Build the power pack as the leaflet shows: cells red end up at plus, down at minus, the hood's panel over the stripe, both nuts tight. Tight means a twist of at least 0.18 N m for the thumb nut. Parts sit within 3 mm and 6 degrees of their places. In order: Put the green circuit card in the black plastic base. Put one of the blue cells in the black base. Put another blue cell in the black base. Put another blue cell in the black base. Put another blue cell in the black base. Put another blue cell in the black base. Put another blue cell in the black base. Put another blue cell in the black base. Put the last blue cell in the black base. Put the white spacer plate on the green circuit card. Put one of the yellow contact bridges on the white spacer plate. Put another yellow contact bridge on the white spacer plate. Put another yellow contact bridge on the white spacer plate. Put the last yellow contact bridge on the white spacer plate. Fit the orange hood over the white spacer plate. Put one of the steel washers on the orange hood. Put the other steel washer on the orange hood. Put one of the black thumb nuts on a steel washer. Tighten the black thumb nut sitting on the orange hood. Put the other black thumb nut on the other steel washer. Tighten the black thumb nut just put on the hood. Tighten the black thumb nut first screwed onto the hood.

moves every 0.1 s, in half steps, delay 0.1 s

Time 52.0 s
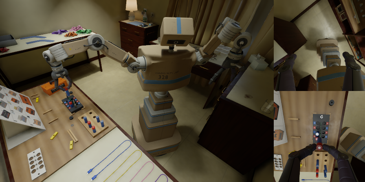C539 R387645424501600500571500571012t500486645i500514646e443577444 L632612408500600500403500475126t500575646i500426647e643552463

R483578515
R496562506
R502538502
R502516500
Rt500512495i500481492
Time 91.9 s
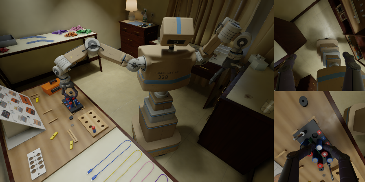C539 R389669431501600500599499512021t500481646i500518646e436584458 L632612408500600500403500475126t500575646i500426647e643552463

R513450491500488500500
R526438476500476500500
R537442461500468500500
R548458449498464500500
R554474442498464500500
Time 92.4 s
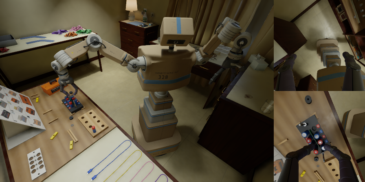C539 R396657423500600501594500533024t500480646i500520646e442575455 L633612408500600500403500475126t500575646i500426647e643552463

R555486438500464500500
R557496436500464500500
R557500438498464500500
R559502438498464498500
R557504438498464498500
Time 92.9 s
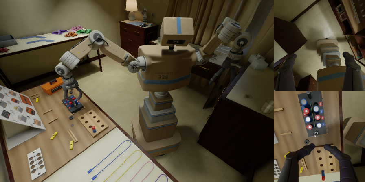C539 R409656407499600501580500560024t500480646i500520646e446571449 L632612408500600500403500475126t500575646i500426647e643552463

R557506438498464500500
R555506438498464500500
R555506438498464500500
R556508440498464498500
R557508438498464498500
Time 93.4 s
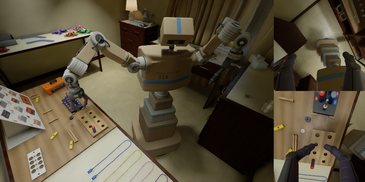C539 R424658390499600500556500583024t500480646i500520646e450570439 L632612408500600500403500475126t500575646i500426647e643552463

R557506438498464500500
R557506438498464500500
R555506438498464500500
R553516440498466500500
R546532449498470500500
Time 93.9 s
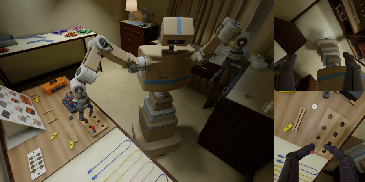C539 R440662371499600500522500598024t500480646i500520646e458572425 L633612408500600500403500475126t500575646i500426647e643552463

R533538466498478500500
R517538485i500500501
R506528496
R502512502
hold
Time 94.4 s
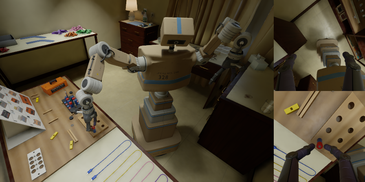C539 R445671366499600500512500599024t500480646i500520647e458576419 L632612408500600500403500475126t500575646i500426647e643552463

R502498504
hold
hold
R500496502
Rt500504501i500494500
hold
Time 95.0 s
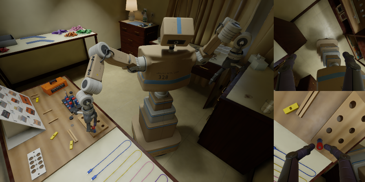C539 R445671366500600500513500599024t500480646i500520647e458576419 L632612408500600500403500475126t500575646i500426647e643552463

Rt500504500i500494499
Rt500506500i500494500
Rt500504499i500494498
Rt500511495i500483493
Rt500517492i500473486
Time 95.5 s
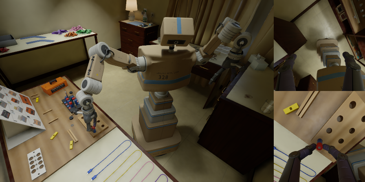C539 R444671366500600500513500599014t500484647i500515647e458576419 L632612408500600500403500475126t500575646i500426647e643552463

Rt500519490i500471484
R502488502t500519491i500471485
R502476502
R502454502
R502430504
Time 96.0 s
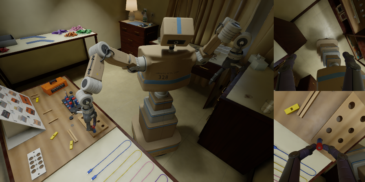C539 R445668366500600500513500599012t500486645i500514646e459574420 L632612408500600500403500475126t500575646i500426647e643552463

R502428504
R502446504
R502470502
R502486502
hold
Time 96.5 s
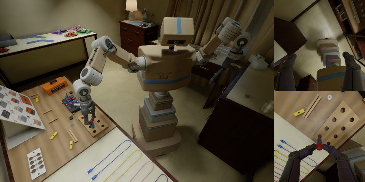C539 R445656366500600499513501599012t500486645i500514646e463569422 L632612408500600500403500475126t500575646i500426647e643552463

hold
R480488529e485502515
R456478555
R440470576
R434466583
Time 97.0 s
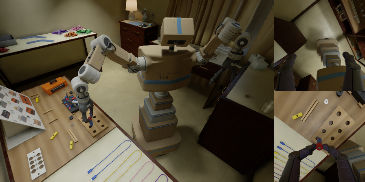C539 R438653373500600499513501599012t500486645i500514646e458567430 L632612408500600500403500475126t500575646i500426647e642552464

R432466585e476492552
R430466585502500500500e481494545
R430466585e489492539
R430464585
R432466587
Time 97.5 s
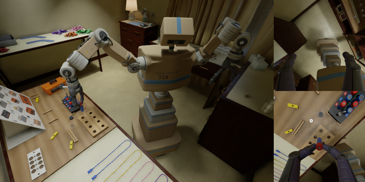C539 R417644397501600499513501599012t500486645i500514646e453564444 L632612408500600500403500475126t500575646i500426647e643552463

R432468587
R430474585
R428482587
R430498585
R430514587
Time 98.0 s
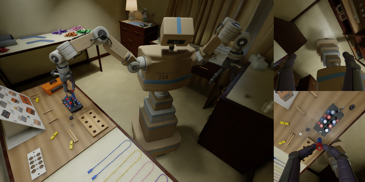C539 R400639418501600499513501599012t500486645i500514646e451565450 L632612408500600500403500475126t500575646i500426647e643552463

R432528583
R436538578
R456562555
R478580530
R493574512
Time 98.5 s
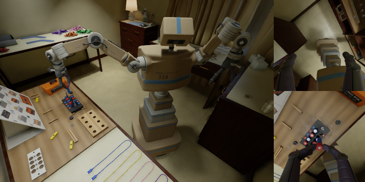C539 R384654436501600500513500599012t500486645i500514646e442575454 L632612408500600500403500475126t500575646i500426647e643552463

R500552504
R502526502
R502508502
hold
hold
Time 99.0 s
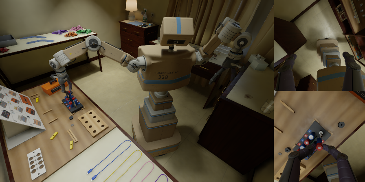C539 R383662436500600500513500599012t500486645i500514646e440578456 L633612408500600500403500475126t500575646i500426647e643552463

R504508502
R506518502502500502500
R506518502
R502512502500500502500
R502516502
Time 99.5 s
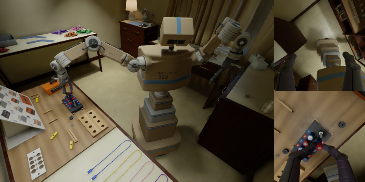C539 R384665436499600501513499599012t500486645i500514646e439579457 L632612408500600500403500475126t500575646i500426647e643552463

R502520502
R502518502
R502510502
R502504502
hold
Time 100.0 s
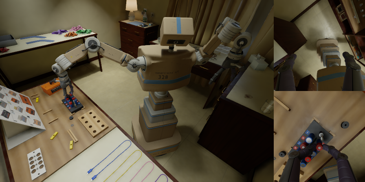C539 R384670436499600500512500599012t500486645i500514646e438581458 L633612408500600500403500475126t500575646i500426647e643552463

hold
Rt500509497i500485494
Rt500501500i500499500
Rt500498500i500502500
Rt500496500i500504500
Rt500496500i500504500
Rt500497500i500503500
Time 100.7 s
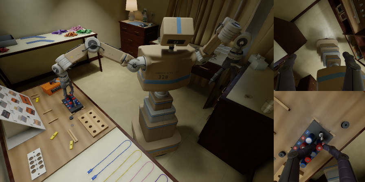C539 R384670436499600501513500599019t500482646i500518647e438582458 L632612408500600500403500475126t500575646i500426647e643552463

Ri500503500
hold
R502488502
R502472502
R502454502
R502438502500500498500t500499500
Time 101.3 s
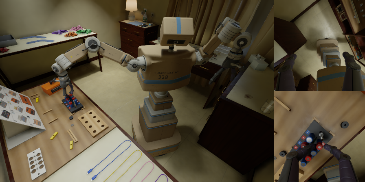C539 R384665436499600500513500599024t500480646i500520647e439579457 L632612408500600500403500475126t500575646i500426647e643552463

R502436502
R502446502
R502466502
R502484502
hold
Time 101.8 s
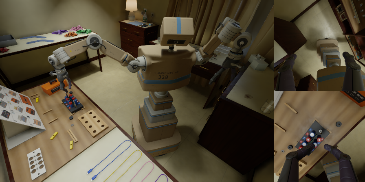C539 R384654436500600501513499599025t500479646i500520647e442575454 L633612408500600500403500475126t500575646i500426647e643552463

hold
B501498504
B503490514
B506479527
B509469541
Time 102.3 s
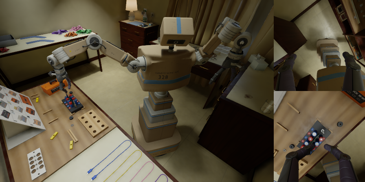C539 R383654427500600500508500600025t500479646i500520647e439575446 L632612409500600500404500471126t500575646i500426647e639552464

B513461553
B516452564
B518448570
B519445574
B519445574
